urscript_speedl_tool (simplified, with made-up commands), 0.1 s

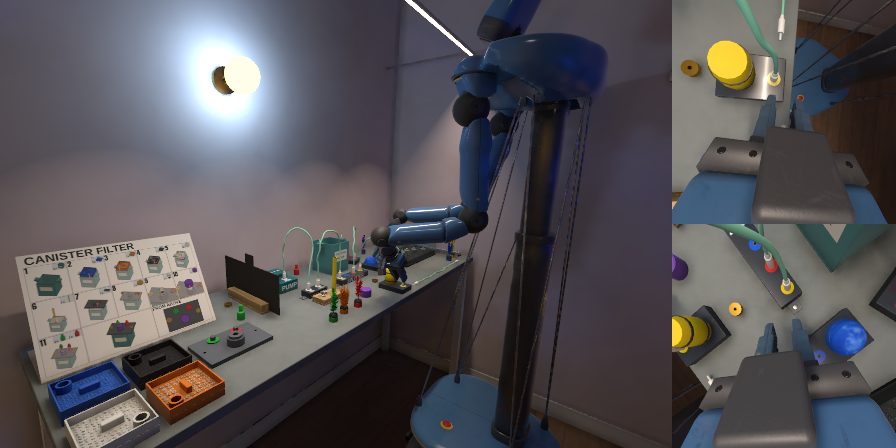R 204 406 1481, -50 84 -21, -39 0 92, 24. L 266 418 1222, 44 81 39, 72 -5 -70, 24. Base. Camera 1294, 0 17 99, 100 -3 0

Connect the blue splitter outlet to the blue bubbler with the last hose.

right: speedl(in_tool([-0.140, -0.055, -0.174, 0.07, -0.46, -0.07]), a=5)
right: rq_move(189)
left: speedl(in_tool([0.057, 0.049, -0.027, -0.29, -0.63, 0.12]), a=5)
left: rq_move(148)
set_base([0.000, 0.000, 0.00])
